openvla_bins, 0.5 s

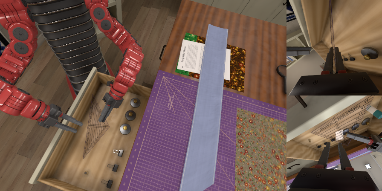R -282 133 672, 57 49 66, 65 -76 0, 27. L -193 112 749, -50 81 30, 65 12 75, 6. Camera 848, 7 -42 -90

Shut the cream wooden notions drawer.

74 112 128 167 180 159 85 165 92 45 124 110 105 0
